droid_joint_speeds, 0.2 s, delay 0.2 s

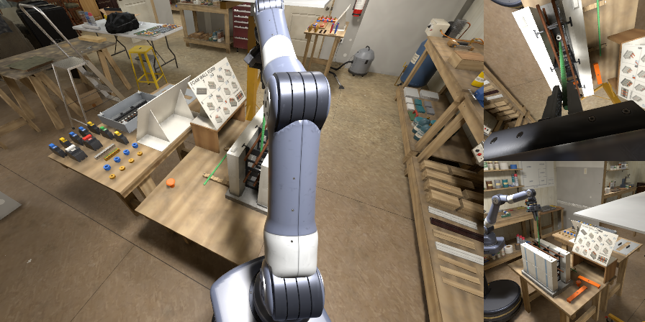R joints 17 40 33 -6 96 -153, 612 -193 603, 16 -16 -98, 72 70 0, 12. Torso joints 574. Base. Head -20 47. Camera 17 125 920, 64 -24 -73, -35 -94 0

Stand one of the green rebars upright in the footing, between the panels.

[0.00, 0.00, 0.54, -0.01, -0.53, 0.06, 0.98, 0.000, 0.000, 0.000, 0.00, 0.00, 0.00]
